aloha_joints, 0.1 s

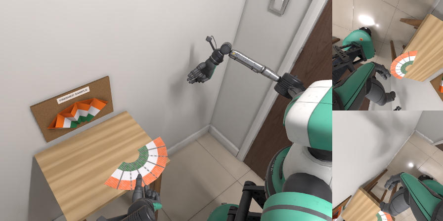R joints 36 65 -12 84 -92 78 -65, 576 -412 185, 53 77 -34, 3 -42 -91, 41, tips 15 19 124, 24 75 125, 6 75 125, -10 40 66, -21 39 60. L joints 28 62 -6 113 -81 83 -22, 491 223 232, 50 -84 -21, 29 -6 96, 42, tips 15 -19 124, 24 -75 125, 7 -75 125, -10 -40 66, -22 -39 59. Torso joints 234. Base. Camera 292 558 1002, 26 -63 -73, -90 -44 6
[0.492, 1.078, -0.103, 1.973, -1.414, 1.443, -0.386, 0.43, 0.015, -0.019, 0.124, 0.024, -0.075, 0.125, 0.007, -0.075, 0.125, -0.010, -0.040, 0.066, -0.022, -0.039, 0.059, 0.635, 1.135, -0.216, 1.469, -1.614, 1.353, -1.127, 0.43, 0.015, 0.019, 0.124, 0.024, 0.075, 0.125, 0.006, 0.075, 0.125, -0.010, 0.040, 0.066, -0.021, 0.039, 0.060, 0.234, 0.000, 0.000, 0.000]

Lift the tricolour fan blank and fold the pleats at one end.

[0.489, 1.079, -0.101, 1.973, -1.413, 1.443, -0.388, 0.43, 0.015, -0.019, 0.124, 0.024, -0.075, 0.125, 0.007, -0.075, 0.125, -0.010, -0.041, 0.066, -0.022, -0.039, 0.059, 0.689, 0.935, -0.310, 1.286, -1.595, 1.363, -1.272, 0.43, 0.015, 0.019, 0.124, 0.024, 0.075, 0.125, 0.006, 0.076, 0.125, -0.010, 0.040, 0.066, -0.021, 0.039, 0.060, 0.234, 0.000, 0.000, 0.000]
